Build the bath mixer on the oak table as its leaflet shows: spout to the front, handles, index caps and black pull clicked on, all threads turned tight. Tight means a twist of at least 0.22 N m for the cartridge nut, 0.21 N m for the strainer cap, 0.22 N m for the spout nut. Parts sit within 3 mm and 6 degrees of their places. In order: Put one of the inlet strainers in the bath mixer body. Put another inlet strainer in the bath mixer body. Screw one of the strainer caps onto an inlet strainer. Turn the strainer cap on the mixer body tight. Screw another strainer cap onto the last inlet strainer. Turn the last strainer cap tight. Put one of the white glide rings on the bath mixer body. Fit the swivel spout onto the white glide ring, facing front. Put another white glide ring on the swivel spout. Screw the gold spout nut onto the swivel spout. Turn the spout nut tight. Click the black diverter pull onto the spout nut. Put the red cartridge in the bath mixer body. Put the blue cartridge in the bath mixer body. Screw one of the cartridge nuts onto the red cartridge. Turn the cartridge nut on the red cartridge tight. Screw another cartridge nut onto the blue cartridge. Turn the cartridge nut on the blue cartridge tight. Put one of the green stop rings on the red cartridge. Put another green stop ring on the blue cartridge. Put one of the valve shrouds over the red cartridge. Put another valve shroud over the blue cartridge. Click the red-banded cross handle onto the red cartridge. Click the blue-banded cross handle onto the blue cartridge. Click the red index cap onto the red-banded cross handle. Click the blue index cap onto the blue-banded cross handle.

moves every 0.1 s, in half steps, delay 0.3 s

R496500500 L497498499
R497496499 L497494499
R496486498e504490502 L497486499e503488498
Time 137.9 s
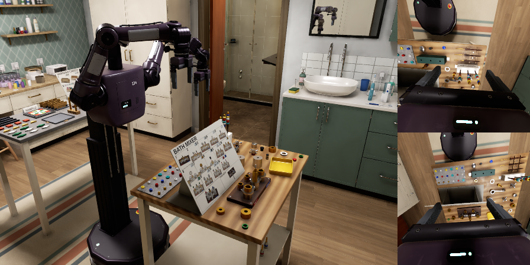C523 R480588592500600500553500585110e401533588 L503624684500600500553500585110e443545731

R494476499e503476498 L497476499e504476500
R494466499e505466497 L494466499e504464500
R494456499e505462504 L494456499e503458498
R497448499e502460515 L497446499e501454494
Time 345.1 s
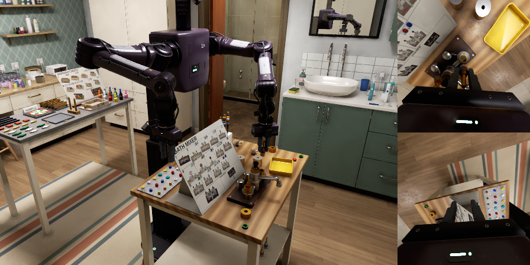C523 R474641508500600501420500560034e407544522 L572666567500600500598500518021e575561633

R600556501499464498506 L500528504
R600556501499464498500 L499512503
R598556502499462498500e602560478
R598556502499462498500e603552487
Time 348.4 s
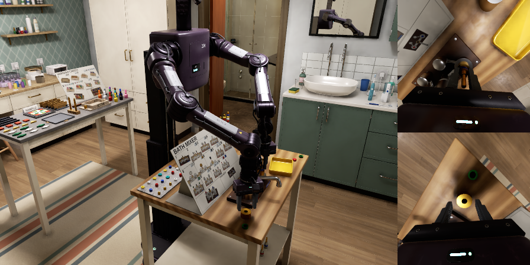C523 R546694507500600500403500477055e482587517 L572684567500600500598500518021e570572630

hold
R498512501 L499500503500500500513
R498524501500502500500
R497528502
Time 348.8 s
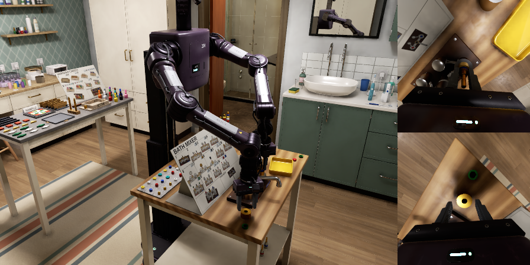C523 R546694507500600500403500477055e482587517 L572684567500600500598500518021e570573630

R498522501
R498512501
hold
hold
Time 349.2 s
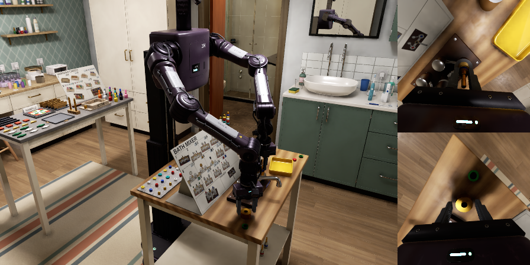C523 R546700506500600500402500478055e485590520 L572684567500600500598500518029e570573629

R498496504499500498481
hold
hold
hold
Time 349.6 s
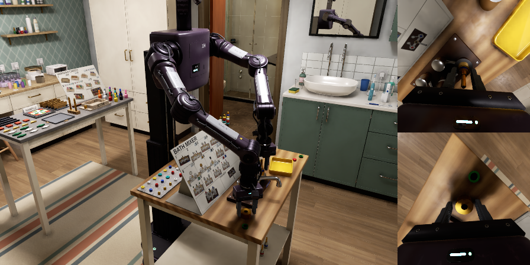C523 R546700506500600500402500478055e484590520 L572685567500600500598500518034e570573629

R498498504
hold
hold
hold
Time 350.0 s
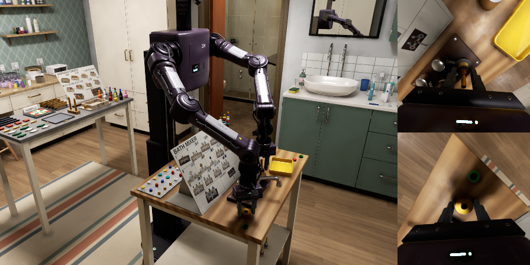C523 R546700506500600500403501478041e484590520 L572685567500600500598500518034e570573629

R498498504500500500494
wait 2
R499482503500490500500 L499482506e502486496
R498464504500476500500 L499468506
R500444507500452500500 L501460509
R500430512500428500500 L499460517
R503424517500416500500 L498470542
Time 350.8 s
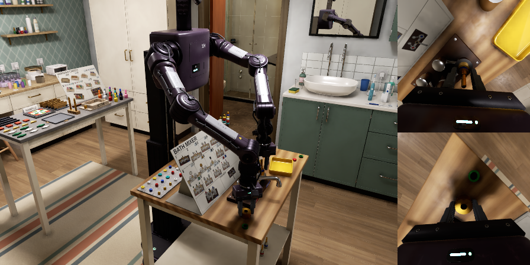C523 R546698506500600500404501472041e483588518 L572682567500600500598500518034e571570630

R502430522500410500500 L500486571500498500504
R503436527498408501500 L501500596e541488569
R505440530498408501500 L504508611500498500511e539488582
R507442533500408500500 L503514618e535494589
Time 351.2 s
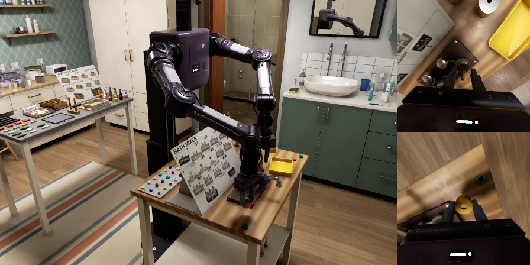C523 R546684509501600500433501425041e480578512 L571675573500600500598500518034e578566639

R506446536501408502500e516460495 L504516620500498500506e528496593
R506448539501408502500 L514518616e521496593
R509450544500408500500 L526518613501498502505e512510601
R509454551500408500500 L541518611
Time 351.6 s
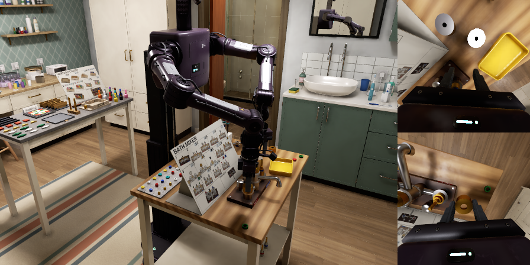C523 R548671515500600500499500400041e481569510 L572678598500600500598500520050e586563659

R509460556500414500500 L553520606e496510599
R509482551500428500500 L564518599500498500500e490506594
R507508541500446500500 L570518593
R503538524500462500500 L575520585500498500500e484508562
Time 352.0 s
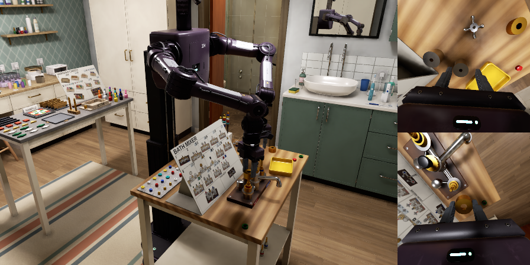C523 R550660525500600500564500424041e484562509 L580682622500600500598500521056e587565682

R501558509502476499500 L574522581e484512550
R498550504502488499500 L564526571e489510528
R498532501 L548528555e495510508
R497514499 L526528533
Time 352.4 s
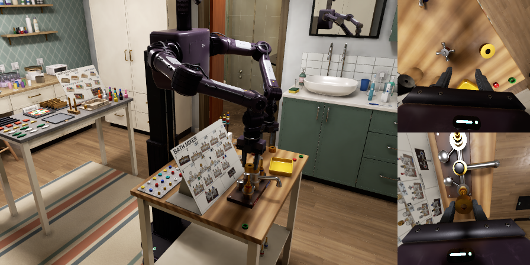C523 R551665533500600500588500453041e488564512 L596687643499600500597501522056e584566698

L510522515
L500512504
hold
hold
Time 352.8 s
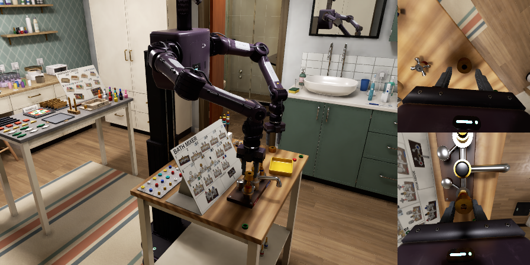C523 R552671533500600500590500456041e489566513 L605693653499600500598501522056e583568699

hold
hold
hold
R496500498 L496498498
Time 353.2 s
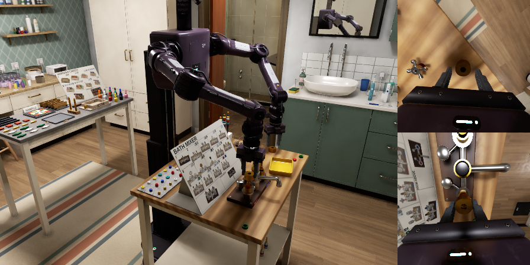C523 R552671533500600500590500456041e489566513 L606694654499600500597501522056e583569699

R495500496
L496498498
R497498499
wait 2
R497500502
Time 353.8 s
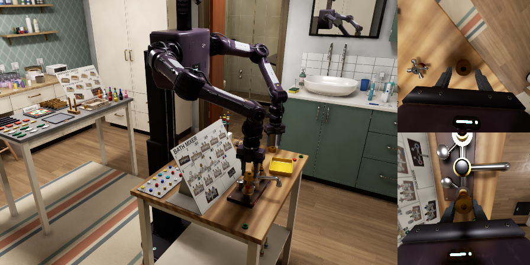C523 R551671532500600500590500456041e489566513 L606694653499600500597501522056e583569699

R495502503
R494504501
R496506500
R497508499
R497510499
R497508499
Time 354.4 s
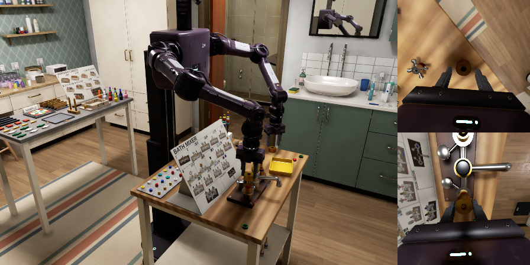C523 R551672533500600500590500456041e489567513 L606694653499600500597501522056e583569699

R498508501
R498508501
R498510501
R497510499
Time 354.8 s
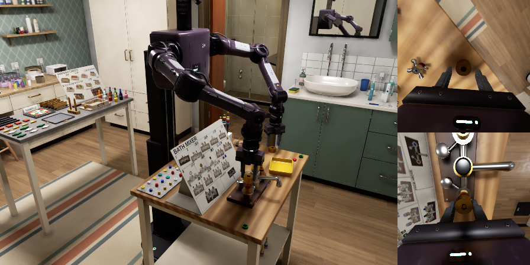C523 R551675532500600500590500456041e489568513 L606694653499600500597501522056e583569699

R497508499
R498508501
R497508502
R497508499
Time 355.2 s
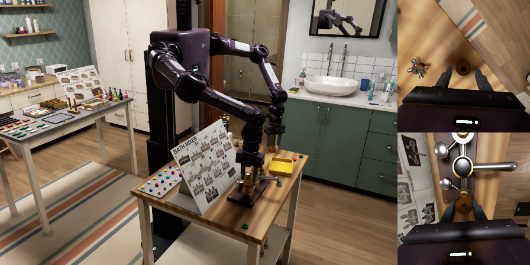C523 R551677532500600500590500456041e490569514 L606694653499600500597501522056e583569699

R497508499
R496510500
R496510500
R497508499
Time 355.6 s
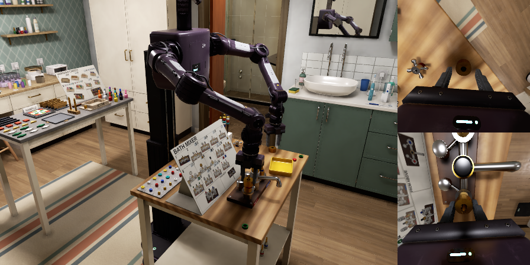C523 R551679533500600500590500456041e490571514 L606694653499600500597501522056e583569699

R498508501
R498508501
R497510499
hold
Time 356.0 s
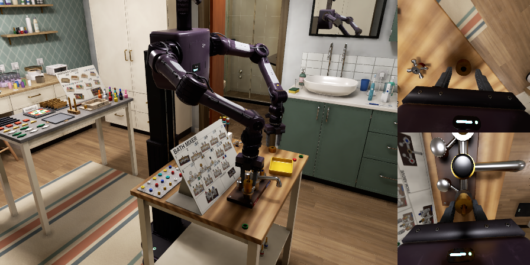C523 R551682533500600500590500456041e491571515 L606694653499600500597501522056e583569699

hold
hold
R496504498498504501500
R498504497498520501500
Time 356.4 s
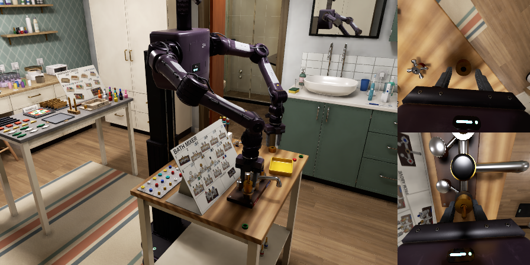C523 R551683533500600501590500456041e491572515 L606694653499600500597501522056e583569698

R498504497500542500500
R498504497500572500500
R498504497500598500500
R498504497500610500500
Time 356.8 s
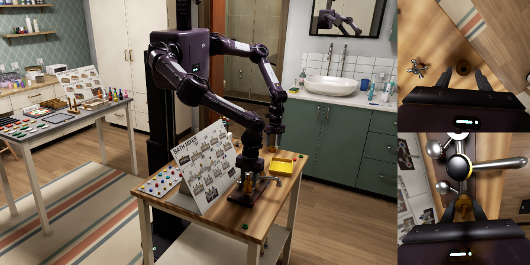C523 R551683533500600500582500442041e491574516 L605694653499600500597501522056e583569698

R498504497500610500500
R496504498500610500500
R496504498500612500500
R496504498500614500500
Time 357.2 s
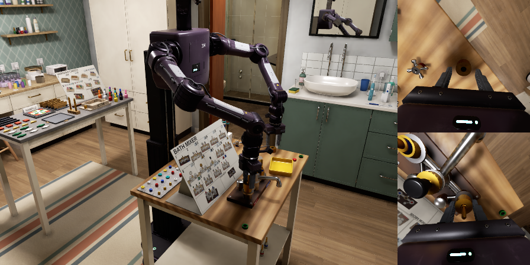C523 R551683533500600500517500402041e488579516 L605694653499600500597501522056e583569698

R496504498500612500500
R496504498500612500500
R496504498500612500500
R496504498500612500500
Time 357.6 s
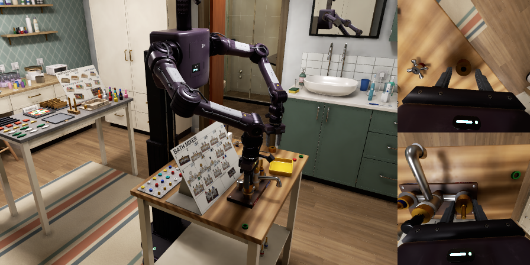C523 R551683533500600500437500422041e485584517 L606694653499600500597501522056e583569698

R496504498500610500500
R496504498500612500500e499518510
R496504498500612500500
R497504499500612500500
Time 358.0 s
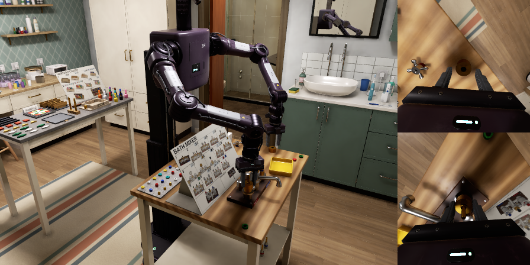C523 R551683532500600500400500495041e482589519 L606694653499600500597501522056e583569698

R497504499500612500500
R497504499500612500500
R497504499500612500500
R497504499500612500500
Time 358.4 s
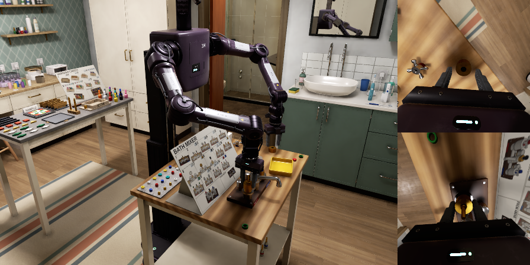C523 R551683532500600500423500564041e481592520 L605694653499600500597501522056e583569698

R497504499500612500500
R497504499500612500500
R497504499500608500513
R499504498500584500500
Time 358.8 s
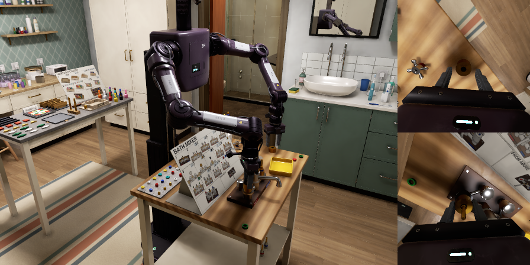C523 R551683533500600500507500600041e479598523 L606694653499600500597501522056e583569698

R499504498500552500500
R497504499500510500500
R497498499500468500500
R497496499502428499500
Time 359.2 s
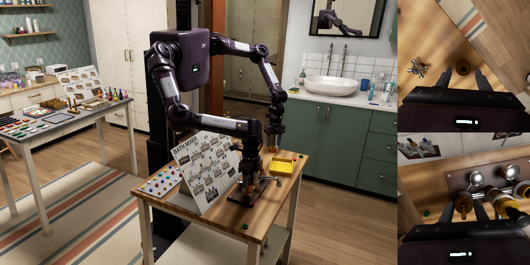C523 R551684533500600500564500577054e478602526 L606694653499600500597501522056e583569698

R497496502502400499500e509476485
R497498499499388498500
R499498498499386498500
R497498499500386500500
